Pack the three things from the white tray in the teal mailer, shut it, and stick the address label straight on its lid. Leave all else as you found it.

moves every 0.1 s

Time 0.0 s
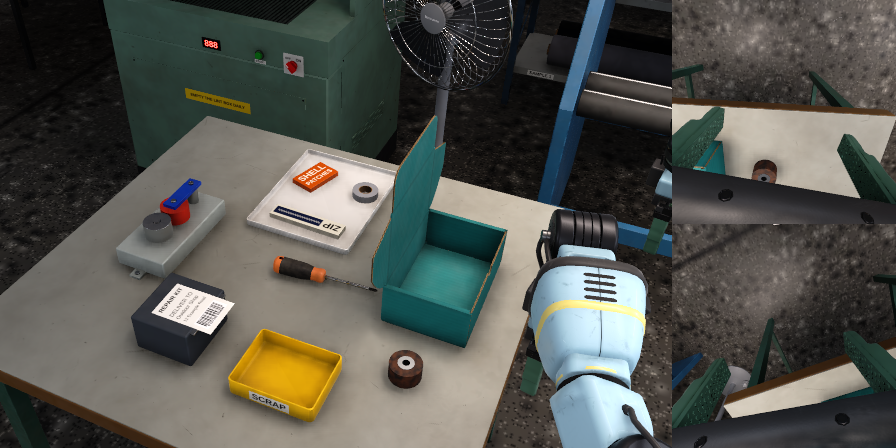C540 R635696480500600500444500417110e693654530 L571696410500600501444501417110e565653335

R500500500500500500470 L500500500500500500460
R499502508500501500500 L507502505500503500460
R497506522500503500500 L517505513500508500460
R496511536500511500500 L523507519500516500460
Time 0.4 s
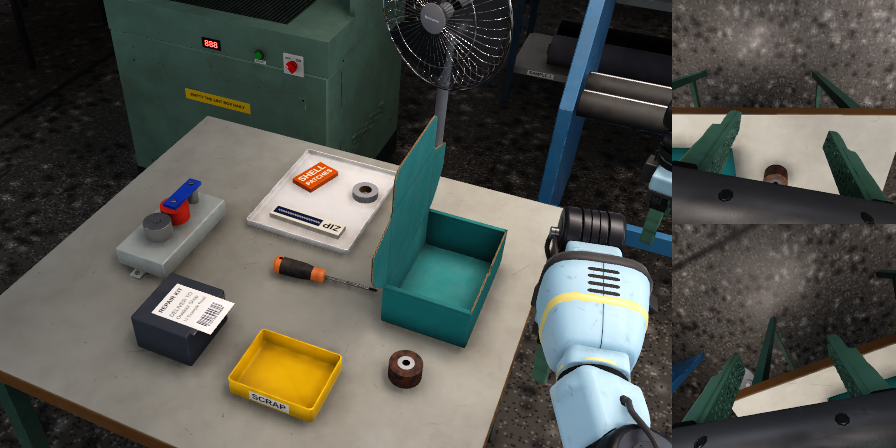C540 R634698486500600500441500419080e695656531 L576697413500600501437501422073e564653337

R495513546500521500500 L525508520500524500464
R494513548500527500500 L524508519500529500500e498500524
R495512544500529500500 L522506517500531500500e499499522
R495511540501531500500 L520505515500531500500e499501521
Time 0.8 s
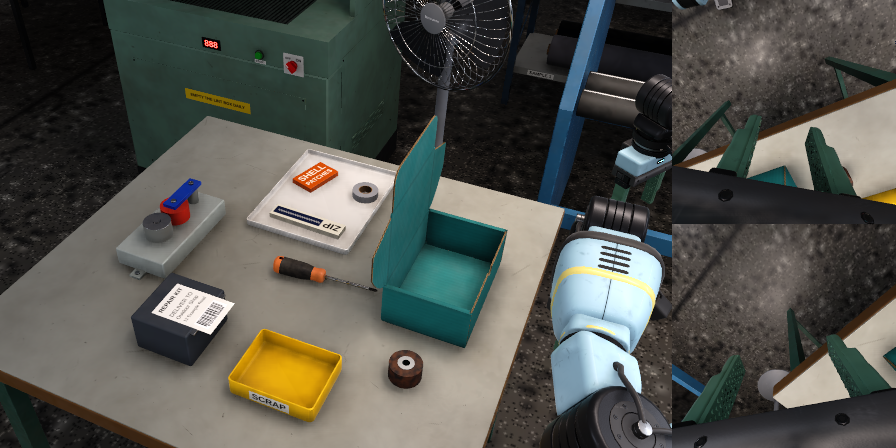C540 R632703506500600500414500450080e702662534 L586700421500600501410500457044e563653348

R495510537501531500500 L519506514500531499500e499504521
R496510534500531500500 L518506514500531499500e499505520
R496509533500531500500 L517505514500531500500e500504520
R496509533501531500500 L517505513500531500500e501503520
